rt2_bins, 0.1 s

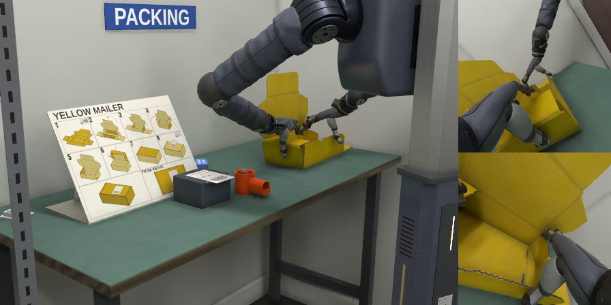R 645 -222 63, 16 5 -99, 93 32 17, 96, tips 16 -36 106, 21 130 107, 4 131 108, -13 131 104, -31 125 83. L 546 -27 83, 25 -48 -84, -39 74 -55, 96, tips 16 8 123, 24 -106 124, 6 -106 126, -10 -40 66, -21 -39 60. Base. Camera -991 974 486, 87 -43 -23, -44 -90 0

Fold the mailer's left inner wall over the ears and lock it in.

0 128 128 128 128 128 128 0 128 128 128 128 128 128 128 128 128 128 128 128 128 128 128 128 128 128 130 129 126 26 127 126 128 128 134 128 128 136 128 128 128 128 128 128 128 128 128 128
